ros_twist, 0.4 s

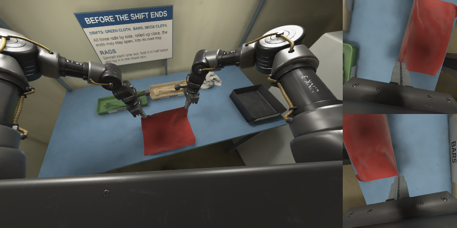R 535 -119 99, -15 16 -98, 97 19 -12, 2. L 482 138 96, -6 -26 -96, -98 -19 11, 2. Base. Head -3 57. Camera 120 -4 670, 54 -3 -84, -5 -100 0

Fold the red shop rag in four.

right_twist: {linear: {x: 0.072, y: 0.015, z: -0.068}, angular: {x: 0.02, y: -0.13, z: 0.01}}
right_gripper: {position: 0.000}
left_twist: {linear: {x: 0.074, y: 0.013, z: -0.068}, angular: {x: 0.04, y: -0.12, z: 0.00}}
left_gripper: {position: 0.000}
cmd_vel: {linear: {x: 0.000, y: 0.000}, angular: {z: 0.000}}
head: {pan: 0.00, tilt: 0.00}
